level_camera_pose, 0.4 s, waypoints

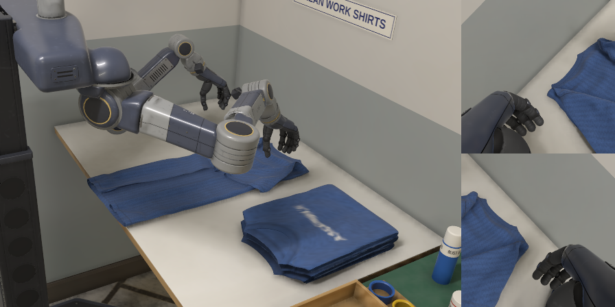R 178 740 1411, 1 100 0, 72 -1 70, 44, tips 15 17 124, 21 76 126, 4 76 125, -12 77 122, -27 79 110. L -5 740 1700, 1 100 1, -94 1 -35, 44, tips 15 -18 124, 21 -76 125, 4 -76 125, -12 -77 122, -28 -79 109. Base. Camera 1692, 3 47 88, 100 -7 0
R545685603501600500572499570044t500500500i500500500m500500500r500500500l500500500 L499685675501600501406501465044t500500500i500500500m500500500r500500500l500500500 B500500500

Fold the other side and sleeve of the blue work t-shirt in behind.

R543685601500600500572500570044t500500501r500501500 L496685675500600500406500465044t500501500i499500500m500499500r500501500l500501500
